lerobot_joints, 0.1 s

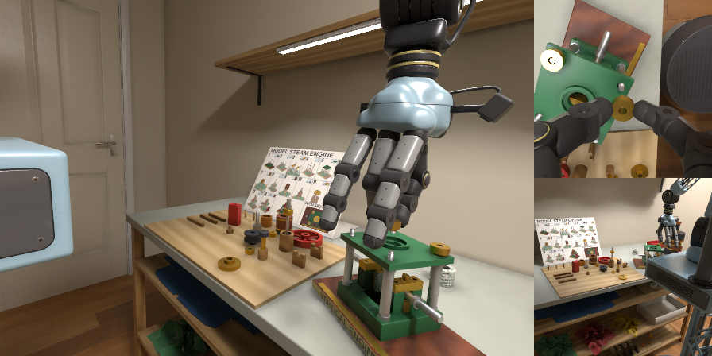R joints 71 30 51 124 -36 42 -166, 508 -245 1004, -2 1 -100, -99 16 2, 19, tips 0 -22 176, 30 99 175, 0 20 178, -30 100 175. Torso joints 547. Camera 132 -349 1096, 73 66 -15, 68 -74 5
{"j1.pos": 70.6, "j2.pos": 30.3, "j3.pos": 50.7, "j4.pos": 124.4, "j5.pos": -35.6, "j6.pos": 42.5, "j7.pos": -166.3, "grip.pos": 12, "thumb_x.pos": 0.0, "thumb_y.pos": -22.3, "thumb_z.pos": 175.6, "index_x.pos": 30.3, "index_y.pos": 99.4, "index_z.pos": 174.9, "middle_x.pos": 0.0, "middle_y.pos": 19.6, "middle_z.pos": 177.7, "ring_x.pos": -30.3, "ring_y.pos": 99.6, "ring_z.pos": 174.7, "t1.pos": 546.8}

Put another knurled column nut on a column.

{"j1.pos": 70.6, "j2.pos": 33.3, "j3.pos": 51.0, "j4.pos": 124.4, "j5.pos": -40.4, "j6.pos": 42.3, "j7.pos": -163.0, "grip.pos": 3, "thumb_x.pos": 0.0, "thumb_y.pos": -13.8, "thumb_z.pos": 173.0, "index_x.pos": 30.3, "index_y.pos": 99.2, "index_z.pos": 175.0, "middle_x.pos": 0.0, "middle_y.pos": 5.3, "middle_z.pos": 172.5, "ring_x.pos": -30.3, "ring_y.pos": 99.4, "ring_z.pos": 174.9, "t1.pos": 546.0}
